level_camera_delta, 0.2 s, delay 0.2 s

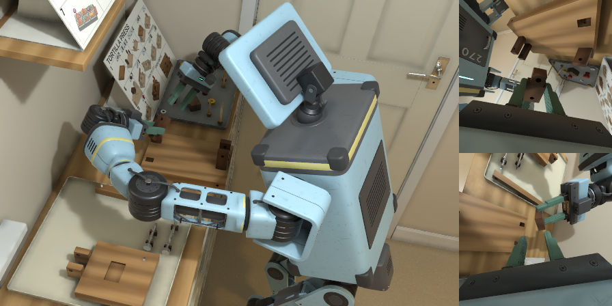R -44 1123 1319, -52 77 -36, -72 -63 -30, 36. L -101 1176 1258, 76 47 46, -60 23 76, 35. Base. Camera 1380, 7 71 70, 99 -10 0

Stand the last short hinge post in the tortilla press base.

R500500500 L516490517491489482490 B500500500
